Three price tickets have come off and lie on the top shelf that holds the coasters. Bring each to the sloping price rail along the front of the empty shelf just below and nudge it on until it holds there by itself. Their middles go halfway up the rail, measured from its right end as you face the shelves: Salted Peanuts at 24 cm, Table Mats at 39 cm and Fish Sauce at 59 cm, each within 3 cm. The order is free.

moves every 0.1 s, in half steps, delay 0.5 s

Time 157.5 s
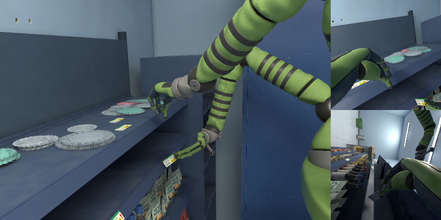C510 R504596520410529467522465409000t515532647i522544643m507544643e580498554 L490539485483582555577546456012t515472646i524444644m506445644e568461374

R476516508522532493500 L399516517512492460500
R480514503524534492500 L401524519512494460500
R483510498522532493500 L405528521513494462500
R488510497516522495500 L412532520515496463500
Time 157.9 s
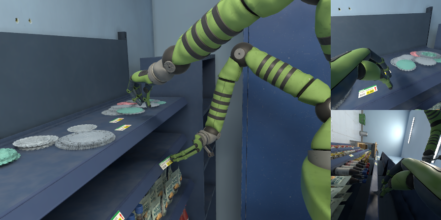C510 R500599522409532476514469406000t515532647i522544643m507544643e578498552 L474532485495582557588531464012t515473646i523445644m506445644e562464378

R490508500 L421532518514496466500
R493506500503506498500 L445524514510498477500
hold
L490504503
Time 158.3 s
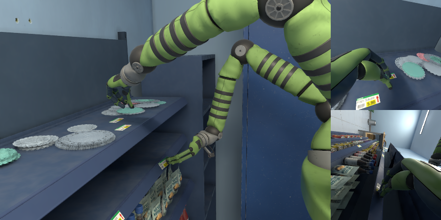C510 R496602524407537496497481402000t515532647i522544643m507544643e578494548 L459535488511578562594513468012t515473646i523445644m506445644e547474384

hold
hold
hold
hold
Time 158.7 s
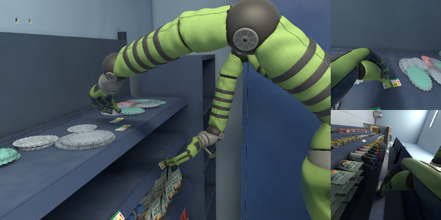C510 R495603525408539502491484402000t515532647i522544643m507545643e578493547 L450539491521571567595501470012t515473646i523445644m506445644e537484388

R498500501
Rt500499500i499504500m500504500
Rt499500500
Rt501500500i499504500m499504500
Rt500499500i499504500m499504500
Ri500504500m500504500
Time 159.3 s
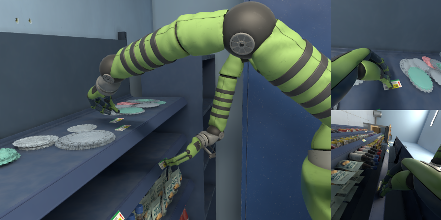C510 R495603525408539503491484402000t515532647i522544643m507545643e578493546 L449539491521571567595500470012t515473646i523445644m506445644e537484389

Rt500499500i501504500m501504500
Ri501504500m501505500
Ri501505500m501505500
hold
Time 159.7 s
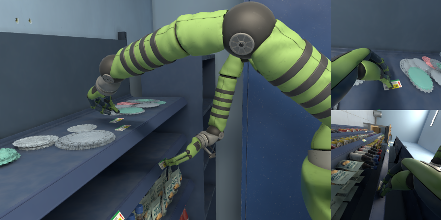C510 R495603525408539503491484402002t515532646i521549643m506550643e578493546 L449540491521571567595500470012t515473646i523445644m506445644e537484389

Ri501502501
hold
hold
R498500494509512498500
